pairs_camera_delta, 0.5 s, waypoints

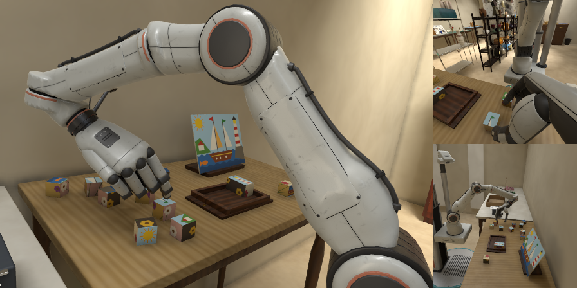R -146 98 691, 29 73 62, 76 22 -62, 38, tips 22 25 177, 22 108 178, 9 62 105, -14 57 94, -31 55 85. Base. Camera 349, 11 -97 -21

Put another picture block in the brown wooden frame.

position x=+14 y=+33 z=+30 rotation rx=+0.0 ry=+0.0 rz=+0.0 grip=-11 thumb thumb_x=+0 thumb_y=+10 thumb_z=-1 index index_x=+0 index_y=-7 index_z=+0 middle middle_x=+0 middle_y=+0 middle_z=-3 ring ring_x=+0 ring_y=+0 ring_z=-3 little little_x=+1 little_y=+0 little_z=-3 | base forward=+0 left=+0 turn_left=+0.0
